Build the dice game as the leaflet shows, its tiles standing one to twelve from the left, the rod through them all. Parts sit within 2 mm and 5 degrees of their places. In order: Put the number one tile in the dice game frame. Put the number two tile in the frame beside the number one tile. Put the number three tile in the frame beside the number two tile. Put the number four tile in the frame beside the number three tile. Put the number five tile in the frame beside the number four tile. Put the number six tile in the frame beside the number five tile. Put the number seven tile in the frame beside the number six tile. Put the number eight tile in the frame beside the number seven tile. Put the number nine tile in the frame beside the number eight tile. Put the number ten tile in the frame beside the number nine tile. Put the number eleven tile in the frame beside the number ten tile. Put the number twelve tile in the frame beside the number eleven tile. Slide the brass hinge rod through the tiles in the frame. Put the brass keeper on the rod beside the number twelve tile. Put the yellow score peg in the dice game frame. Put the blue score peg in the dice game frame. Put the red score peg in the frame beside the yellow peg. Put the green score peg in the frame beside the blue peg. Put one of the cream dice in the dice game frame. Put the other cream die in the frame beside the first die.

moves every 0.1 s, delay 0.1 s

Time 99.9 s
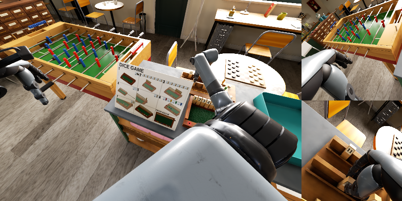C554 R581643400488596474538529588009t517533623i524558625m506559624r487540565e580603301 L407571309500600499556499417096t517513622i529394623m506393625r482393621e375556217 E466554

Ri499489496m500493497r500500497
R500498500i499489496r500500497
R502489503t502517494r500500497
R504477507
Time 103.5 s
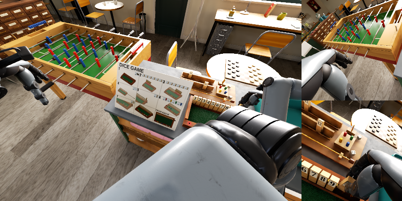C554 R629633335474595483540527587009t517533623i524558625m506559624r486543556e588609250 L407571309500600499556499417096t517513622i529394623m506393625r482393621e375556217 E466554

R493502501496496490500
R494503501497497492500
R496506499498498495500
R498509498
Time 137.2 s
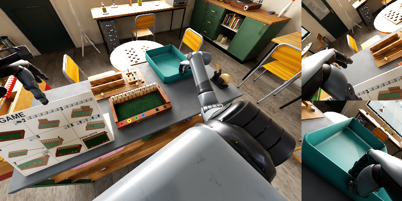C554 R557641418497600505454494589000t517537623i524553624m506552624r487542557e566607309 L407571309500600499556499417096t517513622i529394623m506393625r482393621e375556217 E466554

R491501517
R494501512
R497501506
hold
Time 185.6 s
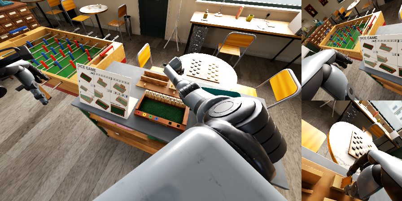C554 R556663432508600497558497581008t516530623i525564624m506544572r487540564e544597325 L407571309501600499556499417096t517513622i529394623m506393625r482393621e375556217 E466554

Rt503518495i499483494m500500497r500500497
Rm500500497r500500497
Rt504517495m500500497r500500497
Rm500500497r500500497
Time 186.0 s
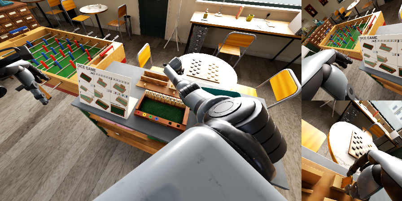C554 R557663432508600497558497581007t515530623i525564624m506544569r487540561e544597325 L407571309501600499556499417096t517513622i529394623m506393625r482393621e375556217 E466554

hold
R500499500m500500497r500501497
R500490500
R501478500
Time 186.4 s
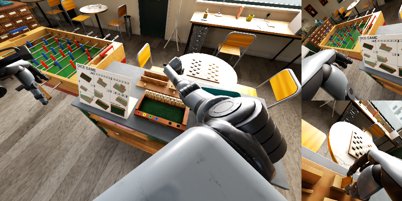C554 R556662432508600497558498581007t515530623i525564625m506544565r487541557e544598324 L407571309501600499556499417096t517513622i529394623m506393625r482393621e375556217 E466554

R501464500m500501498r500501499
R501455497
R503457484501500502500
R507467469501500505500
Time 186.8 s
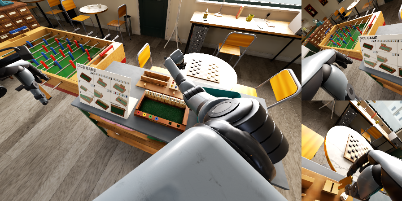C554 R557645429507600498558497581007t515530623i525564624m506545564r486542557e551602319 L407571309501600499556499417096t517513622i529394623m506393625r482393621e376556217 E466554

R511483457502500508500
R513494450503500509500e526529452
R512500447503500509500e523526448
R512500447503500509500
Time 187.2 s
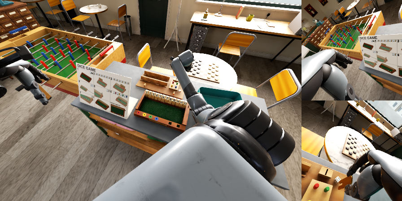C554 R561641411497600502558500582007t515530623i525564624m506545563r486542557e559612305 L407571309501600499556499417096t517513622i529394623m506393625r482393621e375556217 E466554

R512501447502499509500
R512501447502499509500
R512501447503500509500
R512501447503500509500t505517495r500501500
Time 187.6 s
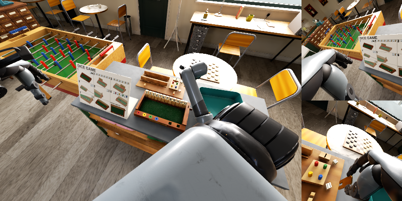C554 R566641386482598508557504582007t515530623i525564624m506545563r486542557e566621275 L407571309501600499556499417096t517513622i529394623m506393625r482393621e375556217 E466554

R511501447503500509500e506501442
R512502447503500509500e518491438
R512502448503500510500e529479434
R511504450503499510500e531469435
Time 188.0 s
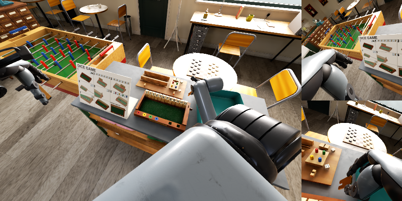C554 R570641363469594513556507583008t516530623i525564625m506545563r486543556e573618248 L407571309501600499556499417096t517513622i529394623m506393625r482393621e376556217 E466554

R508517462504499510500e523469447
R504530476504500510500e516475464
R501531489502500508500e512483481
R499524497501500506500e506492494
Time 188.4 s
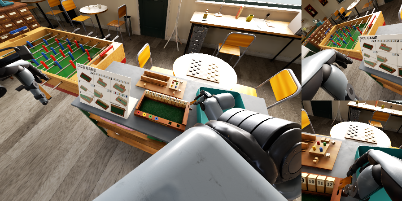C554 R572650352458589517554510584008t516530623i525564624m506545563r486543556e579608233 L407571309501600499556499417096t517513622i529394623m506393625r482393621e375556217 E466554

R499513500
hold
hold
hold
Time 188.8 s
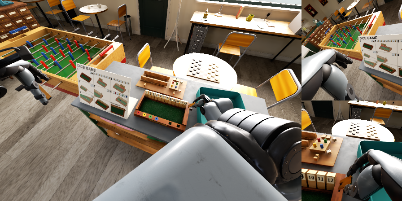C554 R571654351454587517554511584008t516530623i525564625m506545563r486543556e580607231 L407571309500600499556499417096t517513622i529394623m506393625r482393621e375556217 E466554

hold
hold
R500500501500501502500
R499501501500503504500
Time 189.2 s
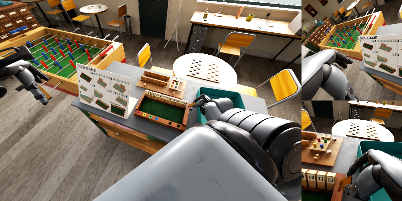C554 R571654351454587518554512583008t516530623i525564625m506545563r486543556e580607231 L407571309500600499556499417096t517513622i529394623m506393625r482393621e375556217 E466554

R499502500500502504500
R500503499
R501503499
R501503499
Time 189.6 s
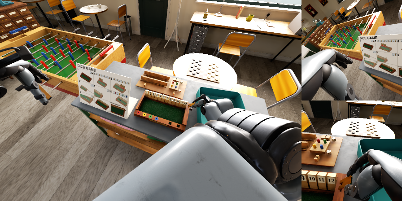C554 R571655352451585518555514582008t516530623i525564625m506545563r486543556e580607231 L407571309501600499556499417096t517513622i529394623m506393625r482393621e375556217 E466554

R501503499
R502502499
R502501499500500499500
R502501500499500497500
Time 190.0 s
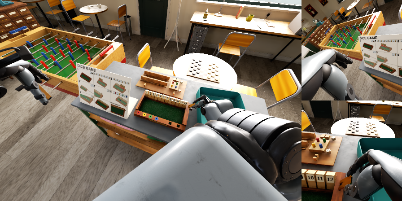C554 R572656351451585518555514582008t516530623i525564625m506545563r486543556e580607231 L407571309501600499556499417096t517513622i529394623m506393625r482393621e375556217 E466554

R498499501497500492500
R495497502495499486500
R493496503494497484500t506517495i499482494
R492496504494497484500
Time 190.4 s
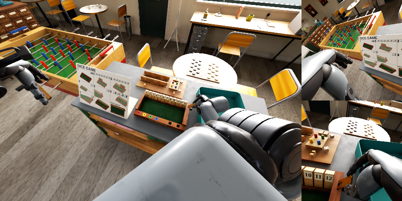C554 R571656351464592513556510582008t516530623i525564625m506545563r486543556e579609233 L407571309500600499556499417096t517513622i529394623m506393625r482393621e375556217 E466554

R491497503494502485500
R492498502494506486500
R492499503495501487500
R493500503495495488500
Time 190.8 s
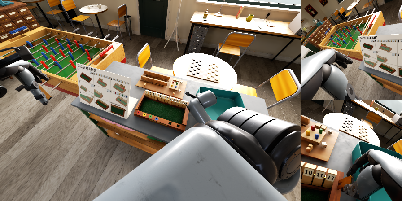C554 R568655353488599505559503581008t518530623i525564625m506545563r486543556e578613241 L407571309500600499556499417096t517513622i529394623m506393625r482393621e375556217 E466554

R493501503495499489500
R493502503496505490500
R493503502497503492500t503517495
R495504502497498495500
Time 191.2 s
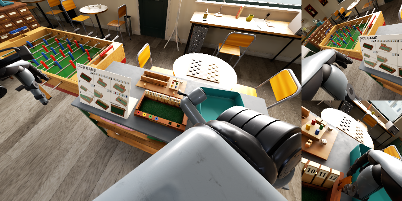C554 R566654354503600499561499580008t518530623i525564625m506545563r486543556e577616248 L407571309500600499556499417096t517513622i529394623m506393625r482393621e375556217 E466554

R498504501498497497500
hold
hold
R500503499
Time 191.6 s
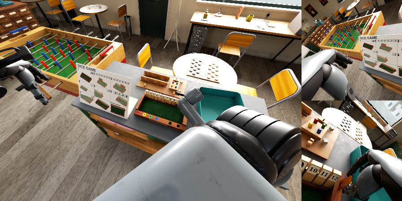C554 R566654354506600498558498581008t517530623i525564625m506545563r486543556e577616249 L407571309500600499556499417096t517513622i529394623m506393625r482393621e375556217 E466554

hold
R500502500
R500500500501500500500
R500500500502497499500
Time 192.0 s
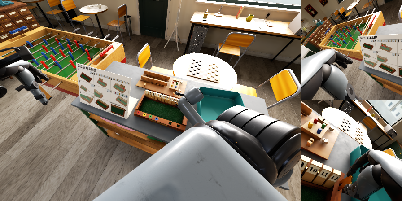C554 R566654354507600499558497581008t517530623i525564625m506545563r486543556e577615249 L407571309501600499556499417096t517513622i529394623m506393625r482393621e376556217 E466554

R500500499502495498500
R500500499502496499500
R500500499
hold
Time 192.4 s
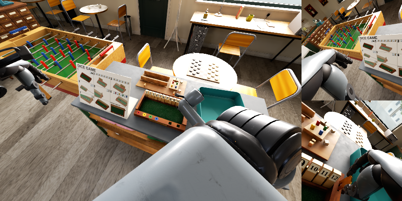C554 R566654354508600502554494584008t517530623i525564625m506545563r486543556e578614247 L407571309500600499556499417096t517513622i529394623m506393625r482393621e375556217 E466554

hold
hold
hold
R500501500500499500500t502517495
R500502500500499499500e505498501
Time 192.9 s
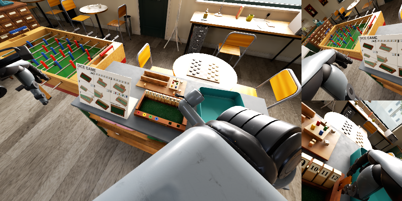C554 R566654354508600502554494584008t517530623i525564625m506545563r486543556e578614246 L407571309500600499556499417096t517513622i529394623m506393625r482393621e375556217 E466554

R500503500499499499500e504498501
R500504500e501500501
R500505500500500499500
R500505500
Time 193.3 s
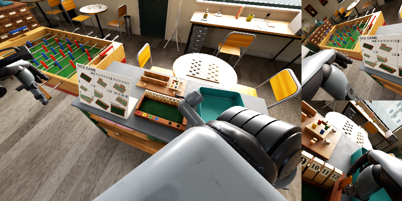C554 R566656354509600501553494585008t516530623i525563625m506545563r486543556e579614247 L407571309501600499556499417096t517513622i529394623m506393625r482393621e375556217 E466554

R499505499500500500500
R500506499
R500506500
R500506500
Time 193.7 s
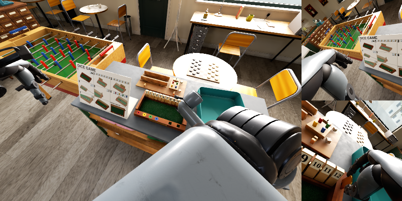C554 R566658354510600501553494585008t516530623i525563625m506545563r486543556e579614247 L407571309501600499556499417096t517513622i529394623m506393625r482393621e375556217 E466554

R500505500
R500505500
R500505500
R500505500
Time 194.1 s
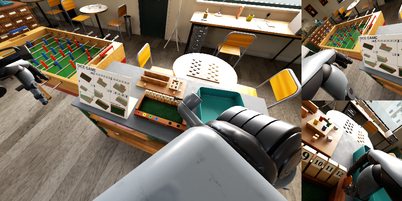C554 R566660354510600501553494585008t516530623i525563625m506545563r486543556e578614247 L407571309501600499556499417096t517513622i529394623m506393625r482393621e375556217 E466554

R500504500
hold
R501502500
hold
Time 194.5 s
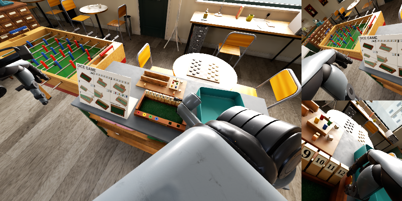C554 R566662354510600501553494585008t516530623i525563625m506545563r486543556e578614247 L407571309500600499556499417096t517513622i529394623m506393625r482393621e375556217 E466554

hold
R500500499t504513496i499486495
R500499500t501504499i499495499
R500499500t500499500i500501500
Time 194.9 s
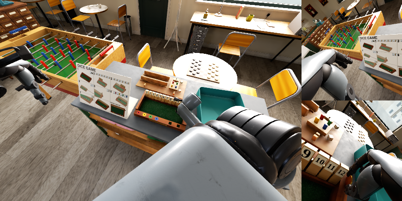C554 R566662354510600501553494585008t516530623i525563625m506545563r486543556e578614246 L407571309501600499556499417096t517513622i529394623m506393625r482393621e376556217 E466554

Rt500499500
Rt500499500i500502500
Rt500498500i500502500
R500499500t500495500i500505500m500500502r500499502
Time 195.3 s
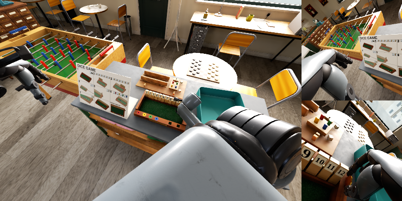C554 R566662354510600501553494585012t516527623i525566625m506545563r486543556e578614246 L407571309501600499556499417096t517513622i529394623m506393625r482393621e375556217 E466554

R500497500m500499506r500499505
R499489500m500498507r500499505
R497480502t501499500m500499507r500499505
R492474513500499501500m500500505r500499505
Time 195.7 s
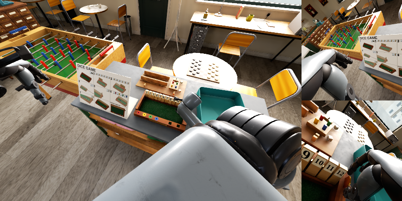C554 R565660354510600501553494585017t516523623i526570625m506543569r487542561e578614246 L407571309500600499556499417096t517513622i529394623m506393625r482393621e375556217 E466554

R488474526501498501500m500501504r500499504e500505529
R485484537501498501500r500499503e497507539
R483495545501498502500e492508544
R482500548501497502500e489507545
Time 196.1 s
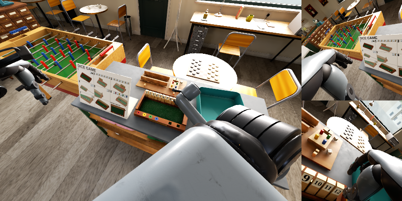C554 R560650366508600502551494586018t517523623i526570625m506544574r487540566e577618263 L407571309500600499556499417096t517513622i529394623m506393625r482393621e375556217 E466554

R482501547502496502500e488504543
R482501546502497502500e487501541
R483501546502497502500
R482501547502497503500
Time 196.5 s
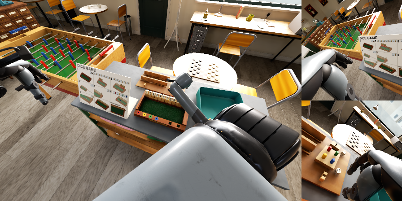C554 R552650387505600504547494588018t517523623i526570625m506544575r487540567e571618282 L407571309500600499556499417096t517513622i529394623m506393625r482393621e375556217 E466554

R483503546502497503500
R485512540502497502500
R489521531502497501500
R494524517
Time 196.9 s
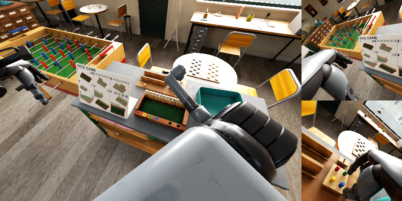C554 R545654406502600506544494590018t517523623i526570625m506544575r487540567e563616296 L407571309500600499556499417096t517513622i529394623m506393625r482393621e375556217 E466554

R498520506
R499512500
hold
hold
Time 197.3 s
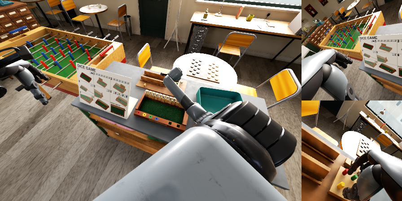C554 R544660409501600507543493590018t517523623i526570625m506544575r487540567e561616297 L407571309500600499556499417096t517513622i529394623m506393625r482393621e375556217 E466554

R500501500
hold
R500501500t500503500i500497500
R500505499t500505500i499494500
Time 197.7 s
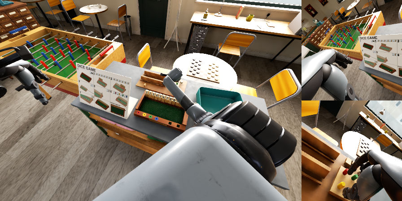C554 R544661409501600507543493590018t517523623i526570625m506544575r487540567e562616297 L407571309501600499556499417096t517513622i529394623m506393625r482393621e375556217 E466554

R500510499
R499513499t500504500i499494500
R499513499t500504500i499494500
R499510499i499494500
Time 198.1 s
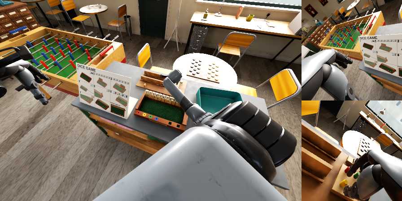C554 R544665409501600507543493590009t517528623i525563625m506544575r487540567e561616296 L407571309501600499556499417096t517513622i529394623m506393625r482393621e375556217 E466554

R499506499t500504500i500494500
Rt500504500
Rt500504500
Rt500502499i499495498
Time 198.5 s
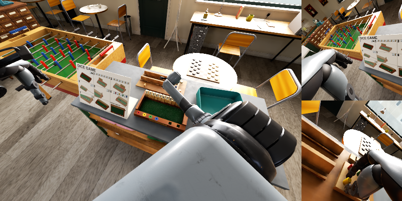C554 R544667409501600507543493590003t517532624i524558626m506544575r487540567e560617296 L407571309501600499556499417096t517513622i529394623m506393625r482393621e375556217 E466554

Rt501505498i499491496m500500498r500500498
Rt501508498i499489496m500500497r500500497
Rt501509498m500500497
Rm500500497r500500497
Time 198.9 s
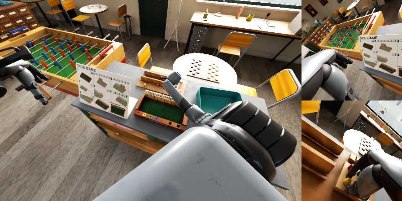C554 R544667409501600507543493590001t516532623i524556625m506544572r487540564e560617296 L407571309500600499556499417096t517513622i529394623m506393625r482393621e375556217 E466554

Rm500500497r500500497
Rm500500497r500500497
Rm500500497r500500497
R500494500
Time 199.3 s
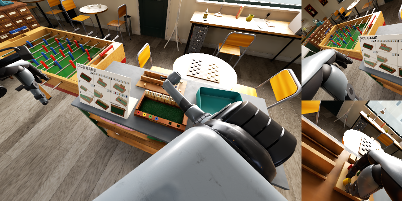C554 R544667409501600507543493590001t516533623i524556625m506544569r487540561e560617296 L407571309500600499556499417096t517513622i529394623m506393625r482393621e375556217 E466554

R500485500t503507498m500500497r500501497
R498473497e508497500
R494463492500499500500t503505499i500494498m500500497
R486465483499497500500t502504499i500495498m500501499r500501500
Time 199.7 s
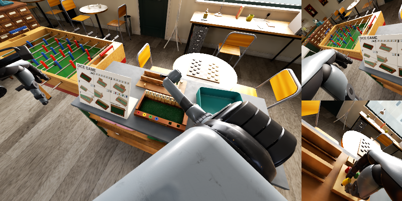C554 R543659408501600507542493590001t516532623i524556625m506544565r487541558e563616296 L407571309501600499556499417096t517513622i529394623m506393625r482393621e375556217 E466554

R477475472499496500500t502506498i500494498
R470483464500495500500
R468486461500495500500t501508498i499492497
R468489461499495500500i499491497m500500499r500501499e501507480
